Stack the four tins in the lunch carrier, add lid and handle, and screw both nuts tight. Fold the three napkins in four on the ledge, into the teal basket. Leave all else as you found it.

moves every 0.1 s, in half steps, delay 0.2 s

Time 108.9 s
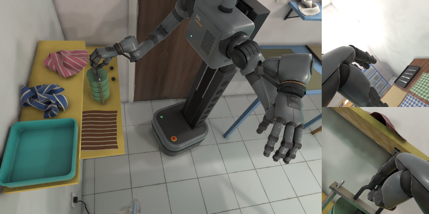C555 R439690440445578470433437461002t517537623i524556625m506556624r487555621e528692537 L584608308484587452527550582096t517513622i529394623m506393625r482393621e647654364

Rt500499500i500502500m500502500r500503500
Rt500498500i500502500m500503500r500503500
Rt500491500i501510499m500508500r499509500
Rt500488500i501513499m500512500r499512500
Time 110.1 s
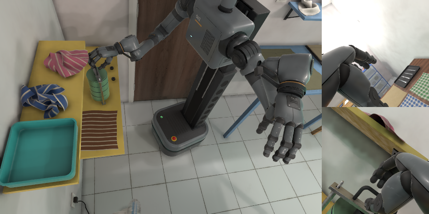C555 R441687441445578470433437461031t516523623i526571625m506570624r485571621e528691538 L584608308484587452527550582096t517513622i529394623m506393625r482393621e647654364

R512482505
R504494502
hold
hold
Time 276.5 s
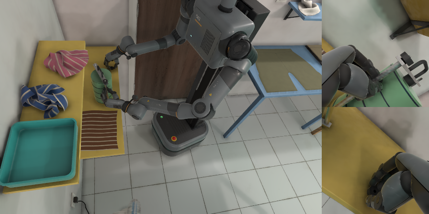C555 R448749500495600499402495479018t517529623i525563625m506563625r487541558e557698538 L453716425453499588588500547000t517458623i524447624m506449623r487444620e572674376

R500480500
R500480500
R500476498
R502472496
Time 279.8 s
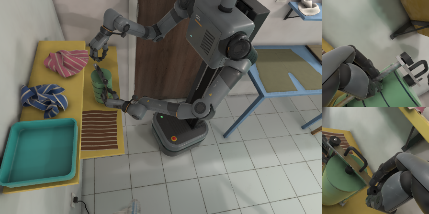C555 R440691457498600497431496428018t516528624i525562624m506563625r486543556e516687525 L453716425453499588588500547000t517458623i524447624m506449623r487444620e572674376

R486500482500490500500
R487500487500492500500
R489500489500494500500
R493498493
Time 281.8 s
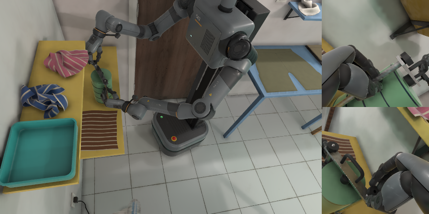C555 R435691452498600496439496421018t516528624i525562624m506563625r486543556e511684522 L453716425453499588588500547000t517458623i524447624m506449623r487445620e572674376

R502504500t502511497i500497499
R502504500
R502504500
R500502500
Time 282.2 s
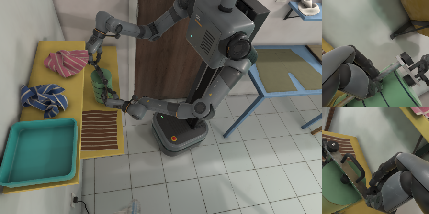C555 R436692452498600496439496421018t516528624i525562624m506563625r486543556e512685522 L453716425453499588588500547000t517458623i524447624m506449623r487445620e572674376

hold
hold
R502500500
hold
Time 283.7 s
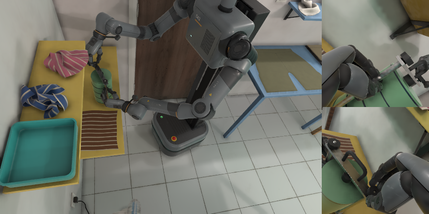C555 R436694452498600496439496421018t516528623i525562624m506563624r486543556e513685523 L453716425453499588588500547000t517458623i524447624m506449623r487445620e572674376

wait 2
R500500500500512502500
R500500500500524502500
R502500498500530502500
R500500498500530502500i500497499
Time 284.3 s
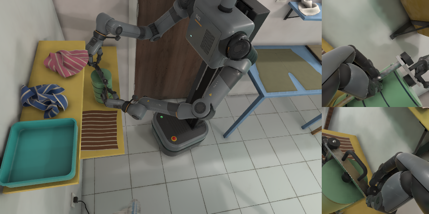C555 R435694452497600496437496423018t516528623i525562624m506563624r486543556e513686523 L453716425453499588588500547000t517458623i524447624m506449623r487445620e572674376

R500500500500530500500
R500500500500530500500t502512497i500496499
R500500500500530500500t502511498i500497499
R500500500500530500500
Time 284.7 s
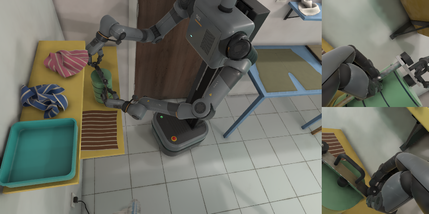C555 R435694452496600497420495441018t516528623i525562624m506563624r486543556e516688519 L453716425453499588588500547000t517458623i524447624m506449623r487444620e572674376

R500500500500530500500
R500502500500530500500i500496499
R500502500500530500500
R500500500500528500500t502511497
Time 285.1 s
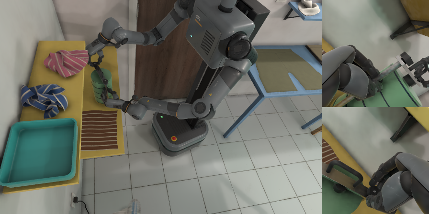C555 R435694452496600498408495460018t516529623i525562624m506563624r486543556e518689516 L453716425453499588588500547000t517458623i524447624m506449623r487444620e572674376

R500500500500518500500t502513496m500493497
Rt502515496i500495499
Ri500494499m500492497
Rt502515496
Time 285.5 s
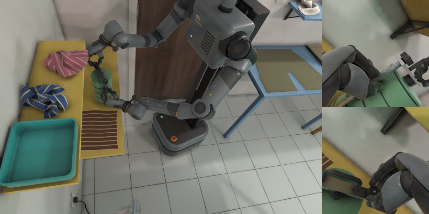C555 R435694452496600498403495475017t516529623i525562624m506563624r486543556e518689513 L453716425453499588588500547000t517458623i524447624m506449623r487444620e572674376

R500500500500502502500
R500502500500512500500
R500502502500522500500
R498500502500528500500e493496491
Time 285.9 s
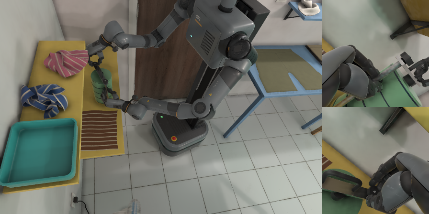C555 R435694452495600498402495479017t516529623i525562625m506563624r486543556e518689512 L453716425453499588588500547000t517458623i524447624m506449623r487444620e572674376

R498500500500530500500e484490500
R498502502500532500500
R500502502500530500500
R500500500502530500500
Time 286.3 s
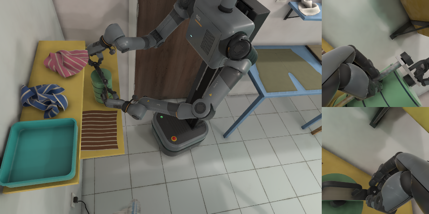C555 R435694452495600499400495501017t516529623i525562625m506563624r486543556e517688511 L453716425453499588588500547000t517458623i524447624m506449623r487445620e572674376

R500500500502530500500e487490489
R500502502500530500500e480486498
R498500504500530500500t502510498i500497499m500495498
R498500504500530500500t502512497i500496499m500494498
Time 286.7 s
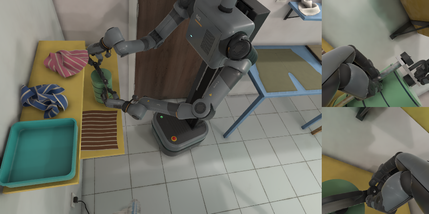C555 R435694452495600501403495523017t516529623i525562625m506563624r486543556e514686508 L453716425453499588588500547000t517458623i524447624m506449623r487445620e572674376

R500500502500528500500t502514496i500496498
R500500502500518500500t502516495i500495498m500493497
hold
hold
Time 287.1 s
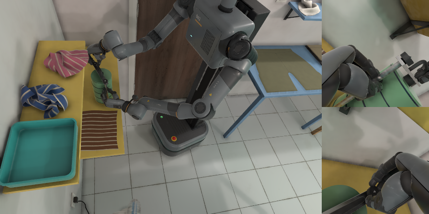C555 R435694452495600502409495540017t517528623i525562624m506562624r486543556e513684503 L453716425453499588588500547000t517458623i524447624m506449623r487445620e572674376

Rt501512497i500496499m500495498
R500500502t500504499i500499499m500498499
Rt500499500i500501500m500501500
Rt500499500i500501500m500501500
Rt500499500i500502500m500502500
Rt500499500i500503500m500503500
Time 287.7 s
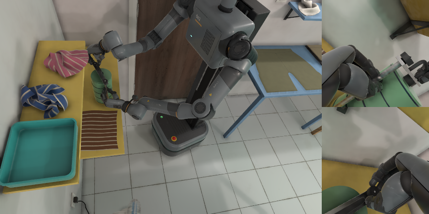C555 R435694452495600502409495541020t517526623i525562624m506563624r486543556e513684503 L453716425453499588588500547000t517458623i524447624m506449623r487445620e572674376

Rt500495500i501507500m500507500r500499502
Rt500494500i501508500m500507500r500499505
Rr500499506
Rt500499500r500499505
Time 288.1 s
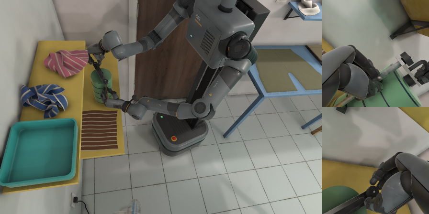C555 R435695452496600502409495541028t517523623i525568624m506568624r486542557e513684503 L453716425453499588588500547000t517458623i524447624m506449623r487445620e572674376

Rt500501500r500499505
Rr500499504
Rr500499503
R502496500
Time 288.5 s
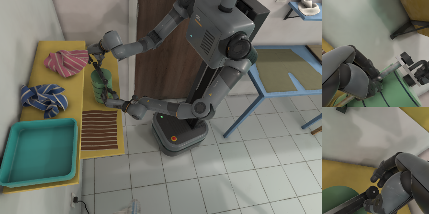C555 R435695452495600502409495540034t517521623i526572624m506572624r487541565e513684503 L453716425453499588588500547000t517458623i524447624m506449623r487445620e572674376

R502494502500498500500r500500501
R502496502500484500500
R502500500500470500500
R502500500500464500500
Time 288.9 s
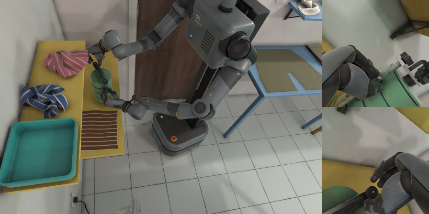C555 R435694452495600502408495539034t517521623i526572624m506572624r487540566e513684503 L453716425453499588588500547000t517458623i524447624m506449623r487445620e572674376

R502500500500462500500e500506538
R502498500500462500500
R502500500500464500500
R502498500500464500500
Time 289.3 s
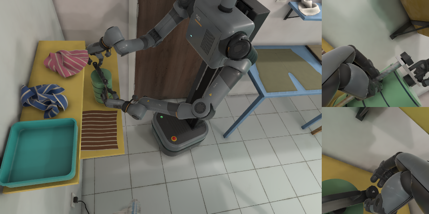C555 R435694452495600501401495509034t517521623i526572624m506572624r487540567e514686512 L453716425453499588588500547000t517458623i524447624m506449623r487445620e572674376

R502500500500462500500
R500500500500462500500
R502498500500464500500
R502498500498464500500
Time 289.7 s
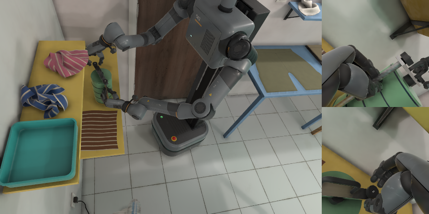C555 R435694452495600500402495481034t517521623i526572624m506572624r487540567e514686518 L453716425453499588588500547000t517458623i524447624m506449623r487445620e572674376

R502498500498462500500
R502498500500462500500
R502500500500464500500
R502500502500464500500
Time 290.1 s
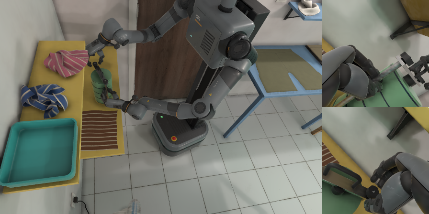C555 R435694452496600498411495455034t517521623i526572624m506572624r487540567e513686523 L453716425453499588588500547000t517458623i524447624m506449623r487445620e572674376

R502500502500464500500
R500498502500462500500
R502500500500462500500
R502500500498464500500
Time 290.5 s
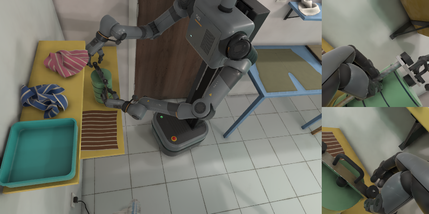C555 R435694452496600497424495435034t517521623i526572624m506572624r487540567e512684526 L453716425453499588588500547000t517458623i524447624m506449623r487445620e572674376

R502500500500464500500
R502500500500464500500
R500500500500466500500
R500500502500478500500
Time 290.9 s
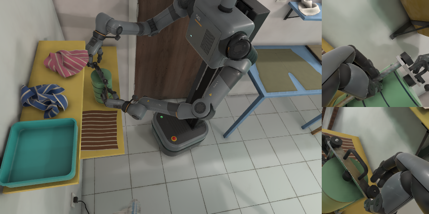C555 R435695452497600496448495415034t517521623i526572624m506572624r487540567e509681530 L453716425453499588588500547000t517458623i524447624m506449623r487445620e572674376

hold
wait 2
Rt500505500i500497500m500496500
R502500498500502498500
Ri500497500m500496500
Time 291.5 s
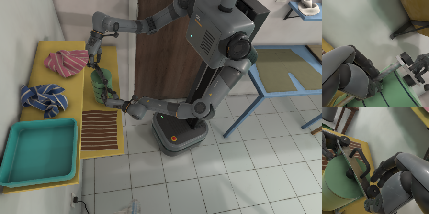C555 R435695452497600496457495410034t517521623i526572624m506572624r487540567e507680530 L453716425453499588588500547000t517458623i524447624m506449623r487445620e572674376

Rt500504500i500497500m500496500
Rt500504500i500497500m500496500
Ri500497500m500496500
Rt500498500i500497500m500496500
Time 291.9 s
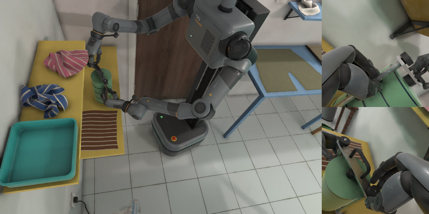C555 R435695452498600496456496410024t517527624i525568624m506566624r487540567e507680530 L453716425453499588588500547000t517458623i524447624m506449623r487445620e572674376

Ri500497501m500498501
Ri500497501m500501500
R502500500500502500500i500496500
R502500500500516500500i499494500
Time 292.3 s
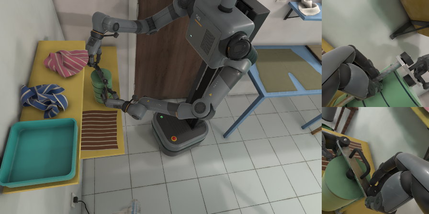C555 R435695452498600496456496410022t517525624i525564625m506564625r487540567e507680530 L453716425453499588588500547000t517458623i524447624m506449623r487445620e572674376

R502500500500530500500i500496500
R502498500500536500500t500507499i500497499m500497499r500500499
R500500502500536502500t501513497i500495497m500494498r500500497
R500500502500538502500t501516496i499493497m500492497
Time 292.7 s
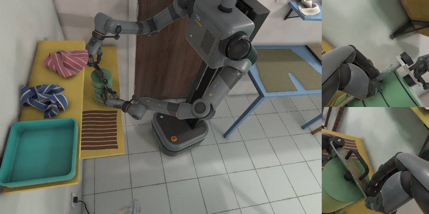C555 R436695452498600496441496420020t517526623i525561625m506564624r487540566e509682529 L453716425453499588588500547000t517458623i524447624m506449623r487445620e572674376

R500498502500538500500t501509498i500495498m500495498r500500497
R500498500500538500500r500500497
R500498500500536500500r500500497
R500498502500536500500r500500497
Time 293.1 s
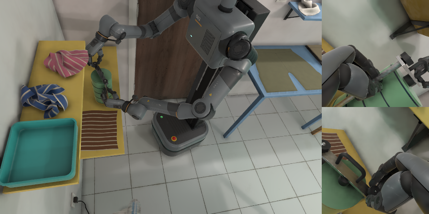C555 R435695452497600497421496439017t517529623i525561624m506563624r487541563e512684527 L453716425453500588588500547000t517458623i524447624m506449623r487445620e572674376

R500498502500538500500r500500497 Lt506476489m500498502r500504498
R500498500500538502500
R500498500502536502500r500501498
R500498502502536500500
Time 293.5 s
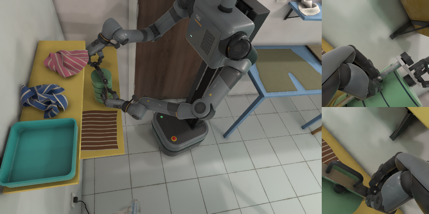C555 R435695452496600498407495464017t517528623i525561624m506563624r487541559e514686522 L453716425453500588588500547000t517458623i524447624m506449623r487445620e572674376

R500498502500538500500t500510497r500501498
R500498502500538500500t500509498r500501499
R500498502500536500500t500511497i500494498m500495498r500501499
R500498502500536500500t500510498
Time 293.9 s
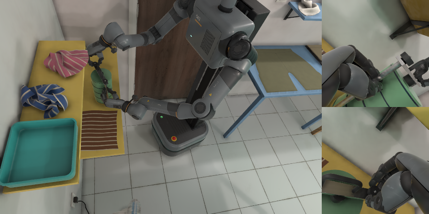C555 R435695452496600499401496491017t517528623i525561624m506563624r487542557e514687516 L453716425453500588588500547000t517458623i524447624m506449623r487445620e572674376

R500498502500538500500t500511497
R500498502500538500500t501513496i499494498m500494498
R500498502502536500500t501514496i499493498
R500498502502536500500e491490473
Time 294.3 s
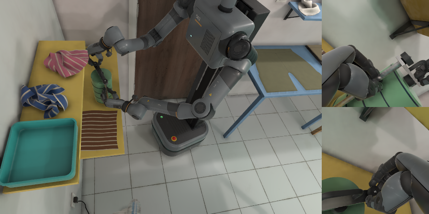C555 R435695452496600500402496519017t517528623i525560624m506563624r486542557e514686509 L453716425453500588588500547000t517458623i524447624m506449623r487445620e572674376

R502498502500534502500
R502498502500522500500
hold
hold
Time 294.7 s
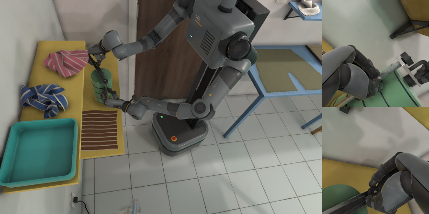C555 R435695452496600501408495540017t517529623i525560624m506563624r486542557e513685505 L453716425453500588588500547000t517458623i524447624m506449623r487445620e572674376

Rt501511497i500495498m500495498
Rt500504499i500498499m500498499
Rt500499500i500501500m500501500
Rt500499500i500501500m500502500
Rt500499500i500502500m500502500
Rt500498500i500503500m500503500
Rt500495500i501508500m500506500r500499502
Rt500493500i501509500m500506500r500499505
